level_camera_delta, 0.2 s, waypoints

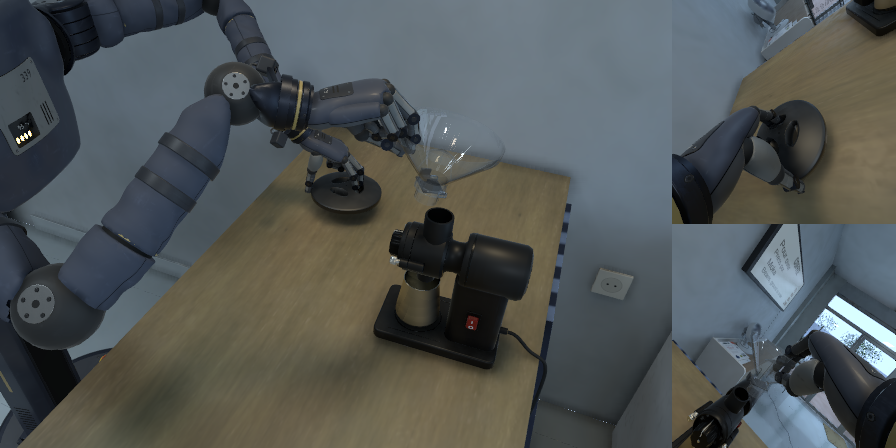R 91 353 623, 65 76 3, 76 -65 4, 0, tips 15 40 123, 25 51 125, 7 52 126, -10 43 56, -22 42 51. L 3 670 988, 8 100 -1, -99 8 7, 88, tips 13 8 124, 23 -94 126, 5 -96 126, -10 -42 56, -22 -42 51. Base. Camera 717, 1 61 79, 100 -1 0

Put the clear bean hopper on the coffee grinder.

R521513509500499505500t506539476i494480489m497477484r500500500l500500500 L500500500500500500485t500480503i501513501m499508500r500501501l501500500 B500500500
